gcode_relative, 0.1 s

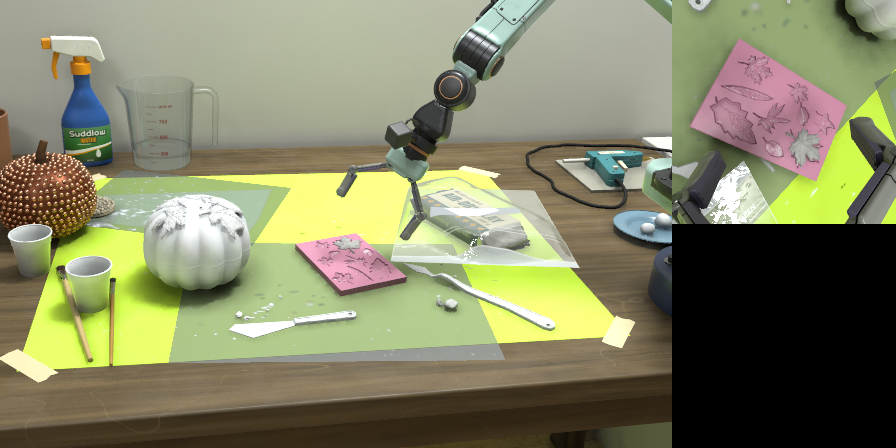R 157 433 72, -7 53 -85, 49 76 43, 92. Camera -821 682 524, 89 -18 -42, -18 -98 4

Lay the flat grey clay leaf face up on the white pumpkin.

G91 G1 X3.7 Y2.6 Z-1.2 A0.8 B4.2 C-6.3 S92.0
